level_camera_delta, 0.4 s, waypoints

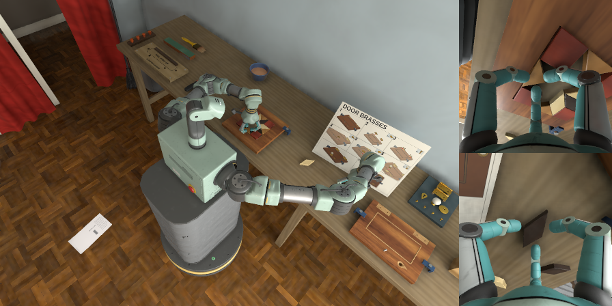R 641 1165 601, 0 100 0, -61 0 -80, 49, tips 0 -34 135, 28 16 133, -28 16 133. L 151 1147 937, -1 100 -4, -26 3 97, 24, tips 0 23 132, 17 -9 134, -16 -8 133. Base. Camera 1995, 4 83 56, 100 -4 0

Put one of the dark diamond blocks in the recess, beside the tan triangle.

R500502500500500500488t500504498i493496499m506496499 L499469510500499500533t500514506i515491505m484490505 B500500500
